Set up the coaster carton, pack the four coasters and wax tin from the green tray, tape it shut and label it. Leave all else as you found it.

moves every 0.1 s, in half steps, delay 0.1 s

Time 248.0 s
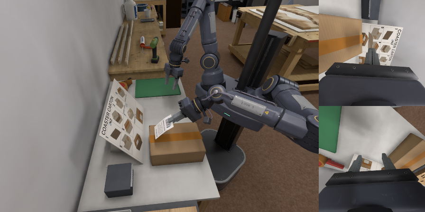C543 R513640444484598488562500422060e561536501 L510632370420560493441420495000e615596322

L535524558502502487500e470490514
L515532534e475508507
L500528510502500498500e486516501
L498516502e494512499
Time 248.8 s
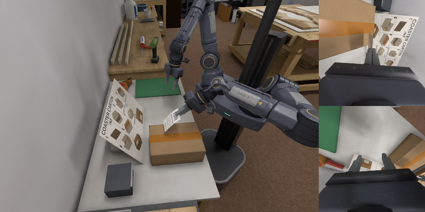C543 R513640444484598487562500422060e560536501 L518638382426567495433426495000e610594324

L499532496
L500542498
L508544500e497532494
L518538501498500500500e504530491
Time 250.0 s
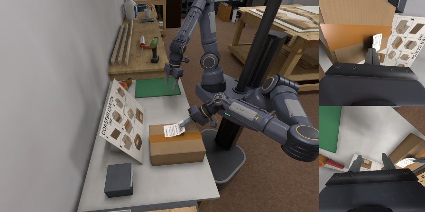C543 R513640444484598487562500422060e560536502 L525660382426567494434425495000e611609321

hold
L504500501500500500500
hold
hold
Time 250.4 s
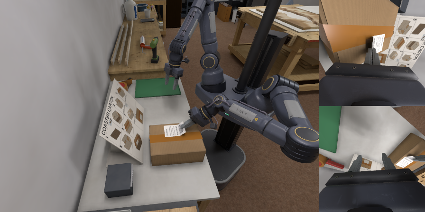C543 R513640444484598487562500422060e560536502 L526662382426567494433426495008e611610321

hold
L500498500
hold
hold
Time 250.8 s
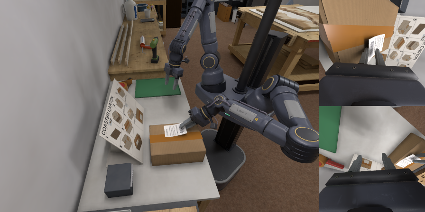C543 R513640444484598487562500422060e560536502 L526662382426567494433426495020e611610321

hold
hold
hold
L502500500
hold
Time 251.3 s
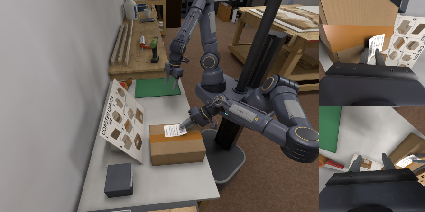C543 R513640444484598487562500422060e560536502 L526662382426567494433426495020e611610321

hold
L502498500
hold
L502498502500500500505
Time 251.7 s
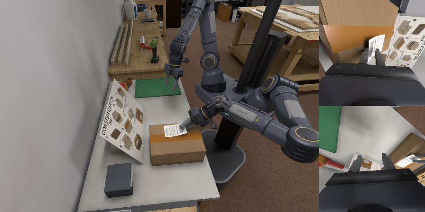C543 R513640444484598487562500422060e560536502 L526662382426567494433426495020e611610321

L500500502501500494500e496494501
L498498500501500484515e487476507
L496496501503500471500
L494498501505500460517
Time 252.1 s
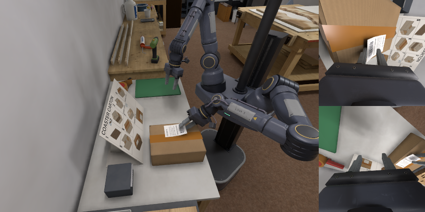C543 R513640444484598487562500422060e560536502 L525662382432573495427432495033e610608321

L492500501504500455500e460458524
L492502501503500453516e451474530
L490502502503500453500e445486533
L490506502503500453507e440500536
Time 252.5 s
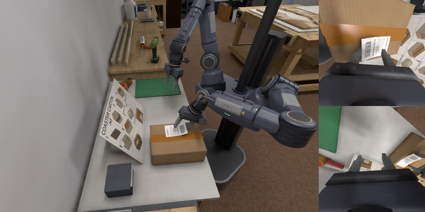C543 R513640444484598487562500422060e560536502 L523662382461592497408461493060e601599327

L492508501505500452500
L494510501504500455505
L496514501502500469500
L498516500503500481500
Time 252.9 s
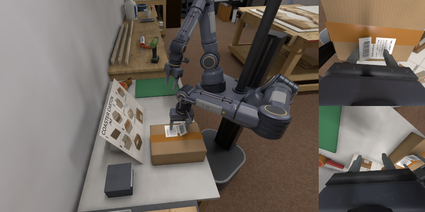C543 R513640444484598487562500421060e560536501 L521665382494600500400494493070e589599335

L500514500500500492500
L502510500
hold
hold
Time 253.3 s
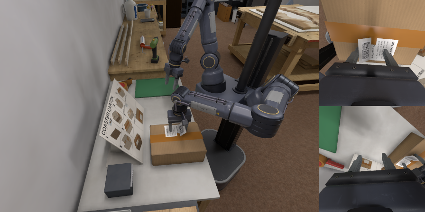C543 R513640444484598487562500422060e560536501 L521667382500600500400500493070e585601338

L502502500
L500496500
L492490500
L482486501
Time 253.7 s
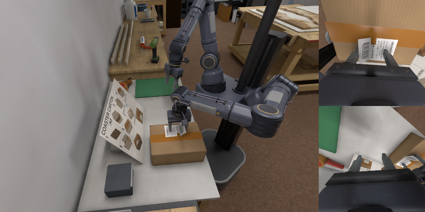C543 R513640444484598487562500422060e560536502 L520666382500600500400500493070e585601338

L482496501
L486510501
L492516500
L496512501
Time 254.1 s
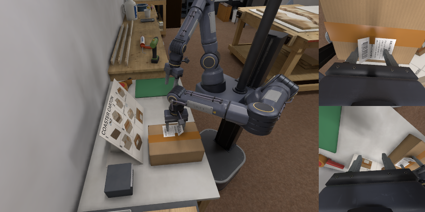C543 R513640444484598487562500421060e560536501 L517666382501600500400501493070e583601340

L502506500
L502506500
hold
hold
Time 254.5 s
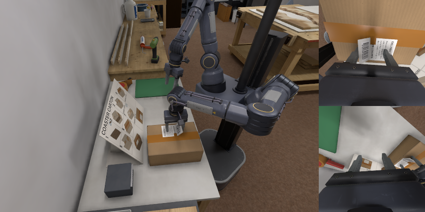C543 R513640444484598487562500422060e560536502 L516667382500600500400500493069e582601340

L502490500e500502500
L504470499e502492500
L509440496e510472498
L522416490500500500505e519456494
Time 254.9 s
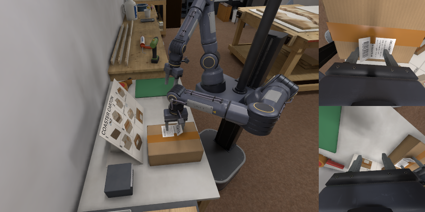C543 R513640444484598487562500421060e560536502 L517662382500600500400500493070e583601340

L550416472e546454475
L577432455500500500510e573460456
L593440444e592462450
L601444442500500500510e601464454
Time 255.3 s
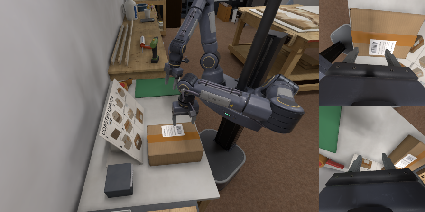C543 R513640444484598487562500422060e560536502 L529646374500600500400500493080e593591335

L597448445e603468462
L594450446e602470470
L575460455
L551474470
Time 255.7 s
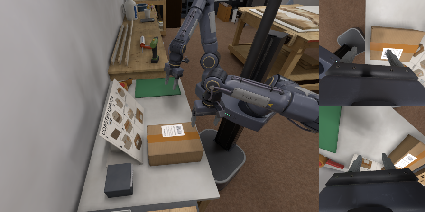C543 R513640444484598487562500421060e560536502 L549635362499600500400499493090e615583326

L524488487
hold
hold
hold
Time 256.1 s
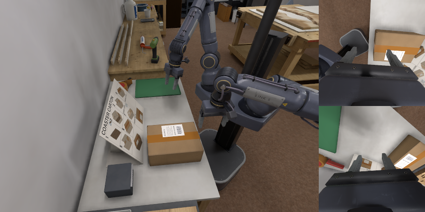C543 R513640444484598487562500421060e560536502 L553633360500600500400500493090e623581325

hold
hold
hold
hold
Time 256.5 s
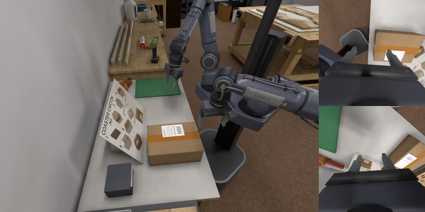C543 R513640444484598487562500422060e560536502 L553633360500600500400500493090e623581325

hold
hold
hold
hold
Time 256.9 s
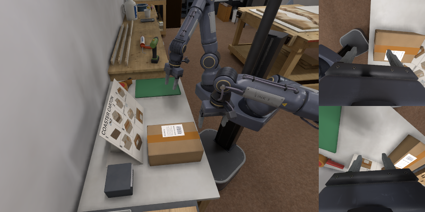C543 R513640444484598487562500422060e560536502 L553633360500600500400500493090e623581325

done
